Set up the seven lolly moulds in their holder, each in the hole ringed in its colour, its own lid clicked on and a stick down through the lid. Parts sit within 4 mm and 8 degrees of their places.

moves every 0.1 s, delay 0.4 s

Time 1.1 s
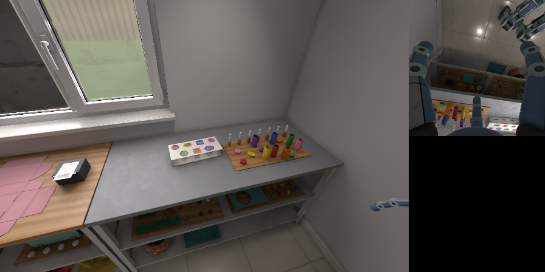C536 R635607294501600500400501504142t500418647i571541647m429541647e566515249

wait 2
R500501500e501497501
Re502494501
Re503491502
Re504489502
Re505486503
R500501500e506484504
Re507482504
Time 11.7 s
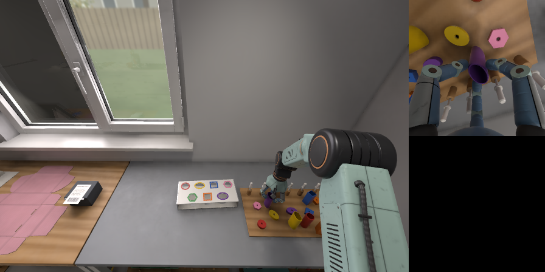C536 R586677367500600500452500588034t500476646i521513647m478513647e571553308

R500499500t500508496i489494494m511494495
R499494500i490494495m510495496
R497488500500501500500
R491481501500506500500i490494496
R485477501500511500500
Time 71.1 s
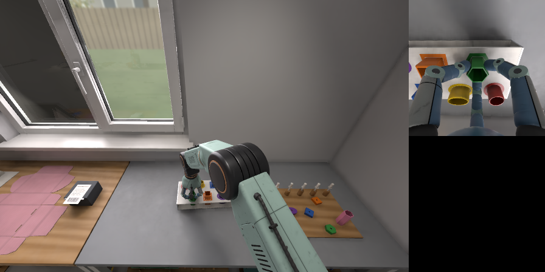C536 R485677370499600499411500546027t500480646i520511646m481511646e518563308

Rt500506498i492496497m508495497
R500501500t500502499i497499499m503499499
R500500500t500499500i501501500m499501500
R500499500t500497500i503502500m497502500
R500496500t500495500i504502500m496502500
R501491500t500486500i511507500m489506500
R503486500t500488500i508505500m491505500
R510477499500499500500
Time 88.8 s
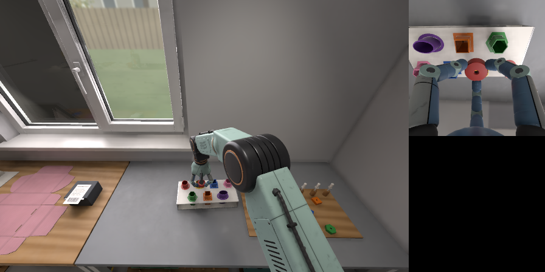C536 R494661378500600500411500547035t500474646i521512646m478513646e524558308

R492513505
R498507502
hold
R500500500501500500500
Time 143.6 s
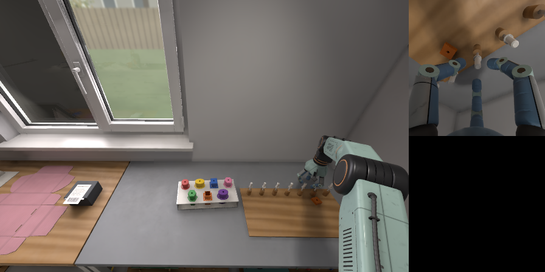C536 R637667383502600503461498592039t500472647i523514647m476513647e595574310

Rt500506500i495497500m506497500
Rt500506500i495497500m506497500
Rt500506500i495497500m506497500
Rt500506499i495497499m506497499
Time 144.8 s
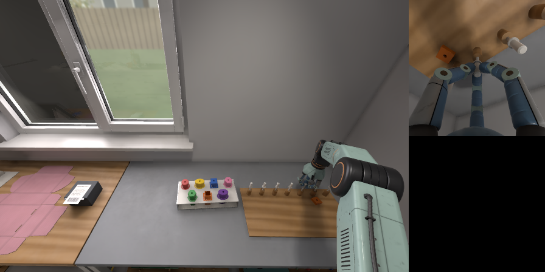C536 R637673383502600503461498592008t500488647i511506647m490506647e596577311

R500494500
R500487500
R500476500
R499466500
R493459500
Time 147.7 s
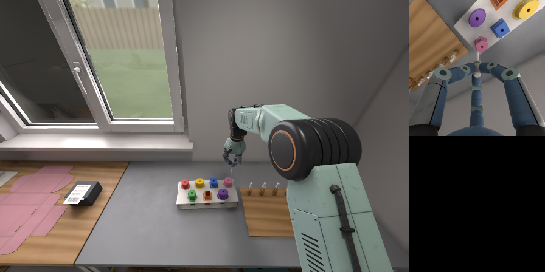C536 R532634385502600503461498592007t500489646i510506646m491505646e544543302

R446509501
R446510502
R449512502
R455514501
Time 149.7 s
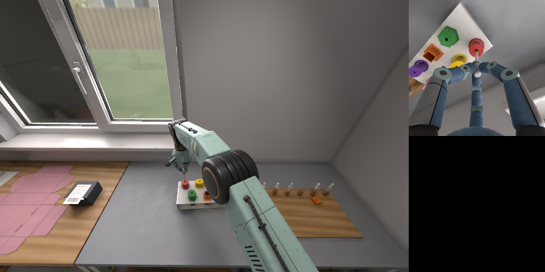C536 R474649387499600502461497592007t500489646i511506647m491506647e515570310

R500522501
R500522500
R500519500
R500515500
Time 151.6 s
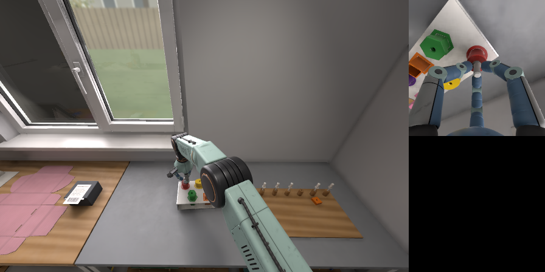C536 R474667387499600502461497592022t500480647i516509647m484509647e513578312

R500499500
R500497500
R501494500
R501490500
R506482500
R513474500
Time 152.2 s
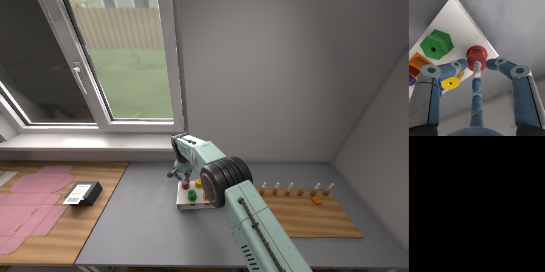C536 R474667387499600502461497592036t500474647i522513647m478513647e513578312

R525469499
R538471498
R547475499
R551482499500500499500
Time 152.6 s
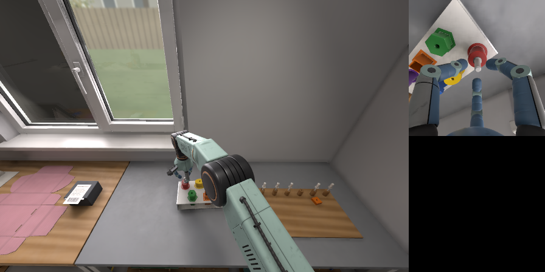C536 R475662387499600502461497592036t500474647i522513647m478513647e515575312

R553487498
R554491498
R554493498500500499500
R555496498
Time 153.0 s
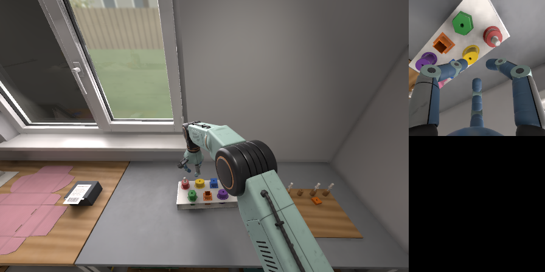C536 R491650387499600503461497592036t500474647i522513647m478513647e523560309

R554497498
R554499498500500499500
R554500499501500498500
R554501499
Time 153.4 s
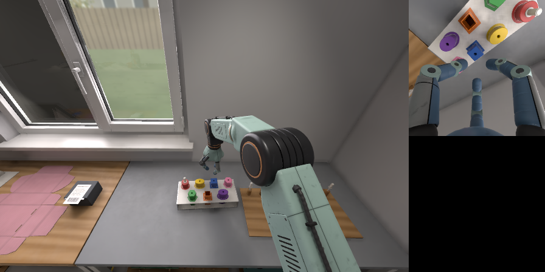C536 R514645386500600503461497592036t500474647i522513647m478513647e535550306

R554503498
R555503498
R555504498501501499500
R555504498
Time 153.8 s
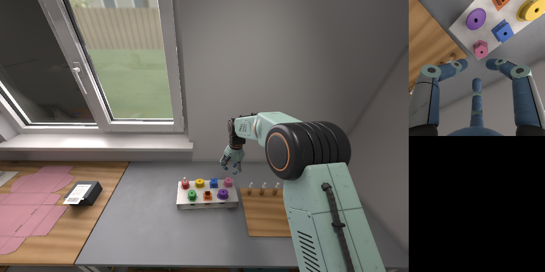C536 R535645385500600504461497592036t500474647i522513647m478513647e546546305

R555505498
R554506499500500499500
R554507499
R554508498501500499500
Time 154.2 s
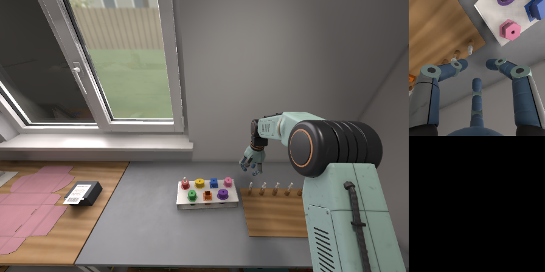C536 R562646385501600505461496592036t500474647i522513647m478513647e557545304

R555507498
R554508498
R554509499501500498500
R554510499
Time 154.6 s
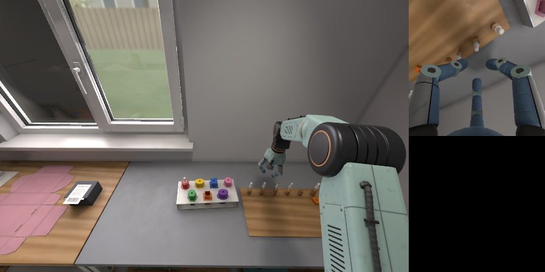C536 R586649384502600505461496592036t500474647i522513647m478513647e568547305

R554510498
R554511498
R554512499501500499500
R553513499
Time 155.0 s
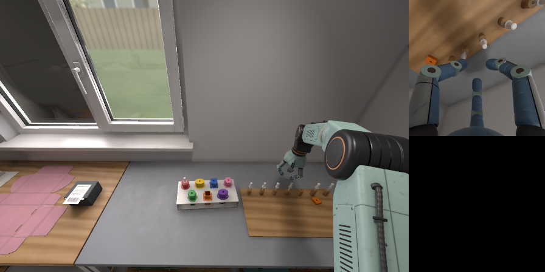C536 R606652383503600506461496592036t500474647i522513647m478513647e579553306

R550514498
R544514499
R532512500
R520511499
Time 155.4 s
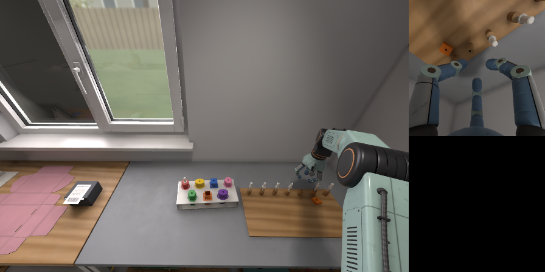C536 R633657383504600507461495592036t500474647i522513647m478513647e591564307

R510507500
hold
hold
R500500500
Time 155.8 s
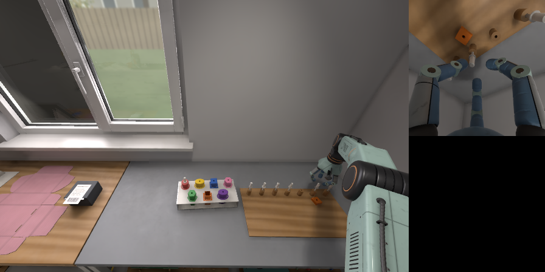C536 R652662382504600507461495592036t500474647i522513647m478513647e602579308

hold
R500503500t500505500i496497500m505497500
R500508500
R500513500t500505500i495497500m505497500
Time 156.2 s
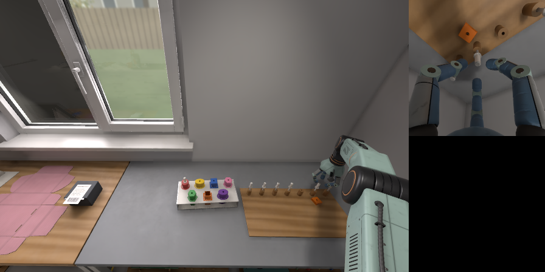C536 R654664382504600507461495592036t500474647i522513647m478513647e604582308

R500516500t500505500i495497500m505497500
R500516500t500505500i495497500m505497500
R500513500t500505500i495497500m505497500
R500507501t500505500i495497500m505497500
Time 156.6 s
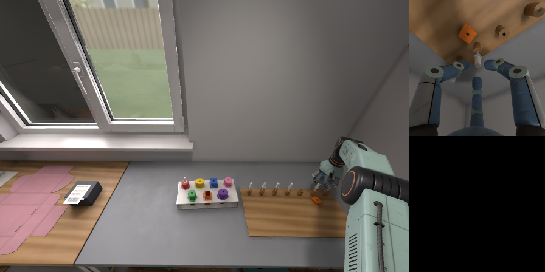C536 R655667382505600507461495592027t500478647i519511647m482511647e604583308

Rt500505500i495497500m505497500
Rt500505500i495497500m505497500
Rt500501500i498499499m502499499
Rt500504498i494497496m506496496
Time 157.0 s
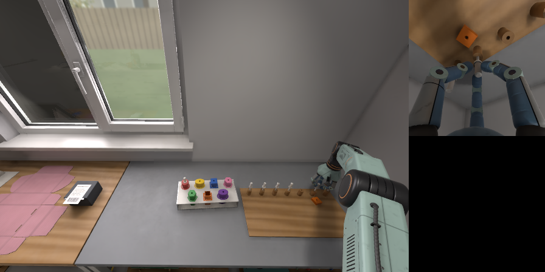C536 R654673382504600507461495592015t500485647i513508647m487508647e604586309

Rt500507496i490494494m510494494
Rt500508495i489494493m511493493
hold
Rm510494494
R500497499
R500491499
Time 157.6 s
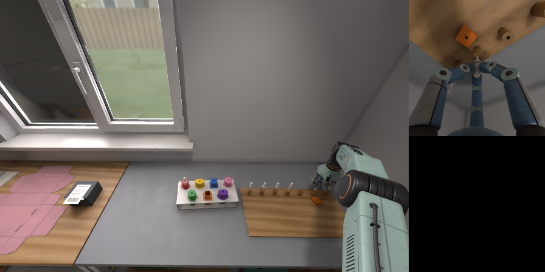C536 R654673382505600507461495592008t500488647i510506647m490506647e604587309

R500481500
R500470500
R496465500
R488465499
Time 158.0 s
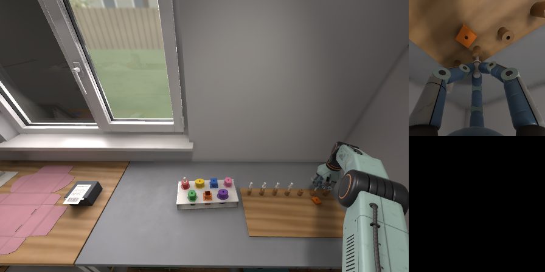C536 R654672382505600507461495592007t500488646i510506646m490505647e604586309

R476469498
R462472497
R452476497
R448480496
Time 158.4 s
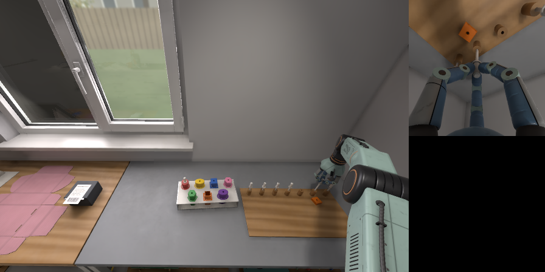C536 R654661382505600507461495592007t500488646i510506646m490505647e603579308

R446484496
R446487496
R445489496
R445491496499500501500
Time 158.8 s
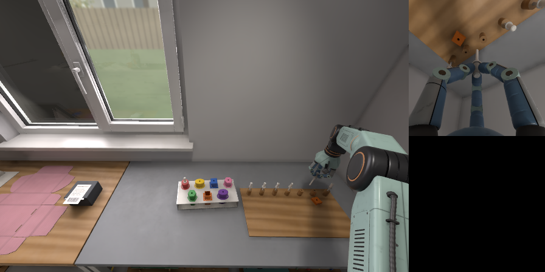C536 R639649381505600508461495592007t500488646i510506646m490505647e593561305

R446493496
R446494496i491494495
R445494496
R444495496
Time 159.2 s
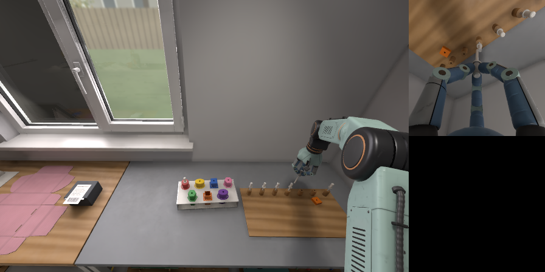C536 R615643379505600508461495592007t500488646i510506646m490505647e580547301

R445496496
R445497496499500501500
R445498496
R444498496
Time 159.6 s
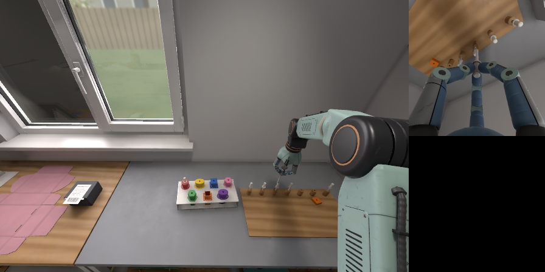C536 R591640377505600507461495592007t500488646i510505646m490505646e569539298

R445499496500500501500
R445500496
R446500496
R445500496
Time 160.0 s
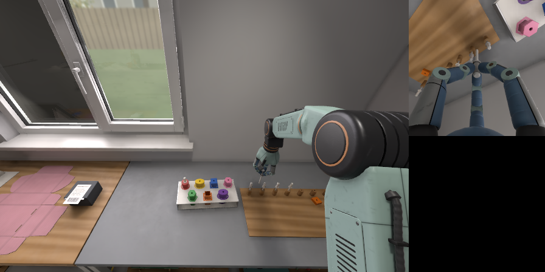C536 R567639375504600507461495592007t500488646i510505646m491505646e558535295

R445501496
R445502496
R445503496499500501500
R445505495
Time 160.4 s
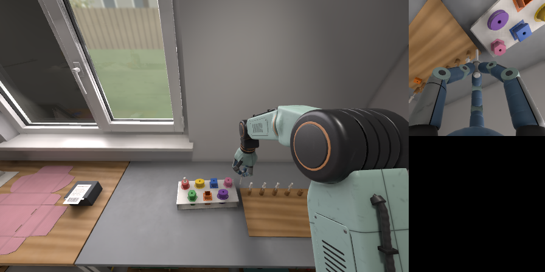C536 R546639374504600507461495592007t500488646i510505646m491505646e548534294

R445506496
R445507496
R449508496
R454511497
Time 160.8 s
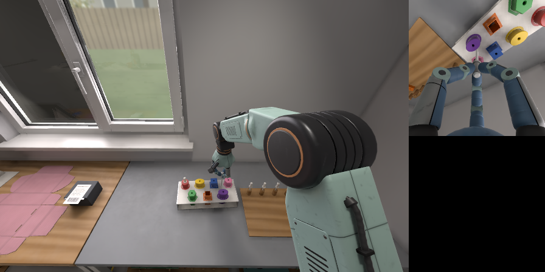C536 R519639372504600506461496592007t500488646i510505646m491505646e538536294

R466512498
R480511498
R491508499
hold
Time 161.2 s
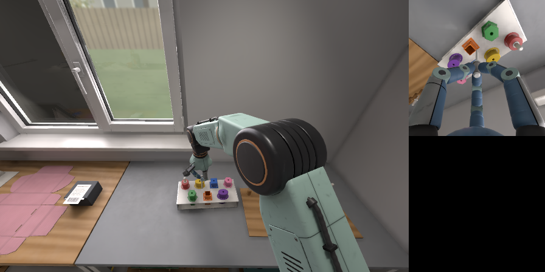C536 R495642370503600506461496592007t500488646i510505646m491505646e527541296

hold
R501500500500500501500
hold
hold
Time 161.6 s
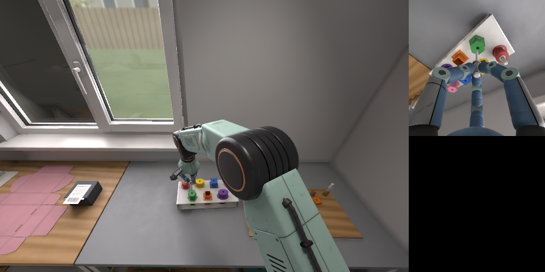C536 R485647369503600506461496592007t500488646i510505646m491505646e521546298

R500502502
R500504503499500500500
R501505503
R501506501
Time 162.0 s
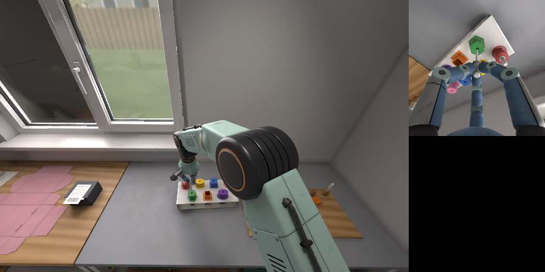C536 R485647369502600506461495592007t500488646i510505646m491505646e521546298

R500508500
R500510500
R500514500
R500518500
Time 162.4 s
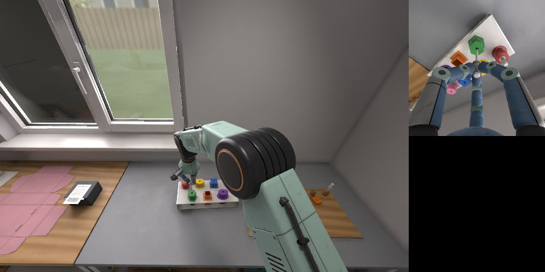C536 R485648370502600505461496592007t500488646i510505646m491505646e521547299

R500521500
R500523500
R500522500
R500520500
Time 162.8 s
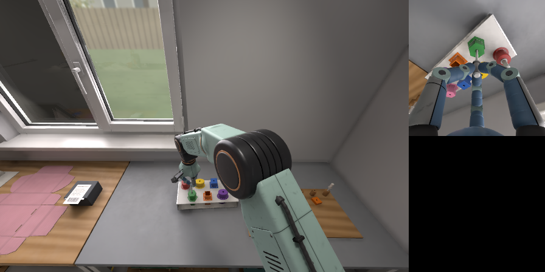C536 R485653370502600505461496592007t500488646i510505646m491505646e520549300

R500515500
R500510500
hold
R500501500
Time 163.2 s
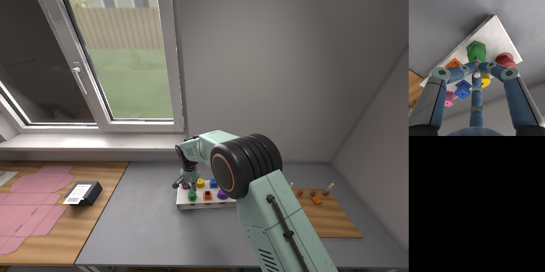C536 R485663370502600505461496592007t500488646i510505646m491505646e519554303

hold
hold
Rt500504498i495497497m505497497
R500500500t500499500i499500500m501500500
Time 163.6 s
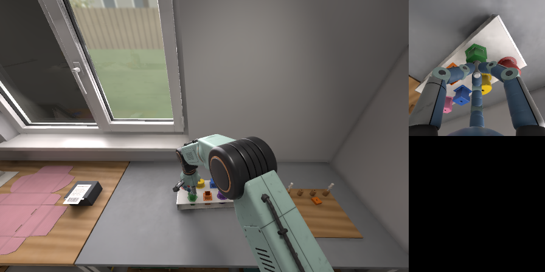C536 R485667370502600505461496592007t500488646i510505646m491505646e518556304

Rt500498500i502501500m498501500
Rt500496500i504502500m496502500
Rt500490500i509506500m490506500
Rt500478500i519512500m480512500
Rt500480500i518511500m481511500
hold
Rt500496500
Ri502501500m498501500
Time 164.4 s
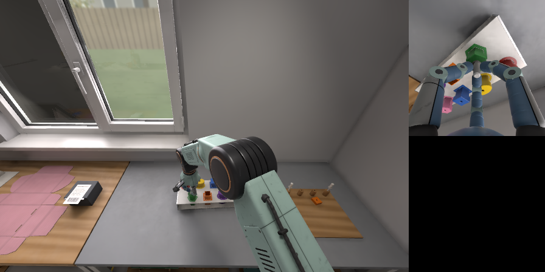C536 R485667370502600505461496592018t500482646i515508646m486508646e518556304

R500499500
R500497500
R500494500
R500490500
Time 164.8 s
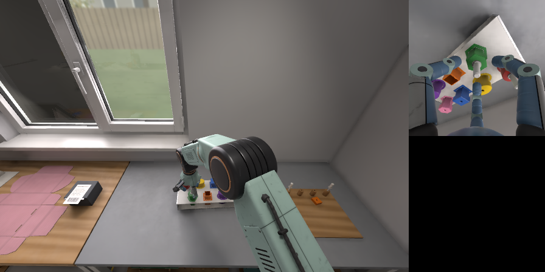C536 R485667370502600505461496592058t500463646i532518647m468519647e518556304

R503486500
R508482500
R520482500
R534484501
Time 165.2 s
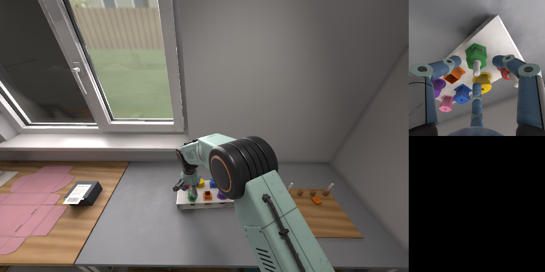C536 R485666370502600505461496592059t500462646i532519647m468519647e519555304

R545487501500501500500
R551490501
R554493500499501500500
R553496500499501500500
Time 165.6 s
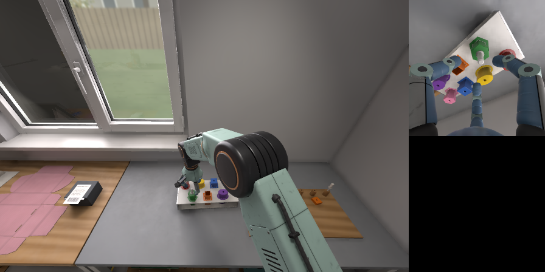C536 R489659370502600505461496592059t500463646i532519647m468519647e522550302

R554498501499502500500
R554499501
R555501501499501499500
R554501501499502499500
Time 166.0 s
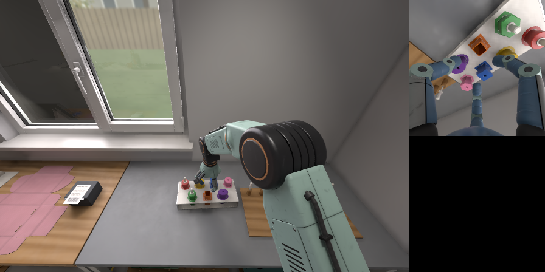C536 R510654370502600505462496593059t500463646i532519647m468519647e533543300

R554502501
R554503501500501500500
R554504501500501500500
R554504500499502500500
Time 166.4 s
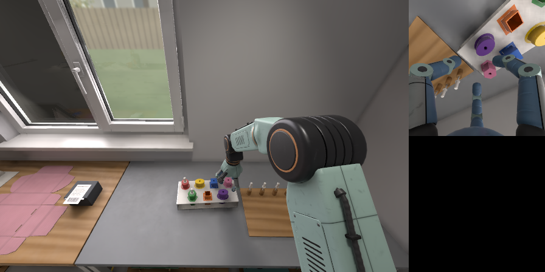C536 R534654371501600504464497593059t500463646i532519647m468519647e544540299

R554505501
R554506501500501500500
R553507501500501500500
R553507501500502500500
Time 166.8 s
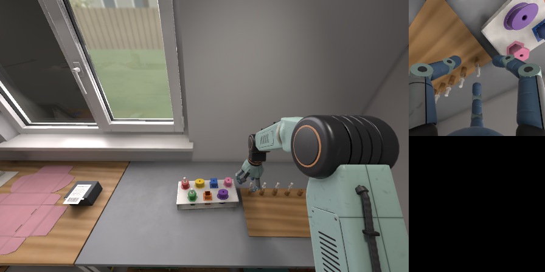C536 R558655371501600503466497594059t500463646i532519647m468519647e555540300

R553508500
R553509500499501499500
R553510501499501499500
R553511501500502500500
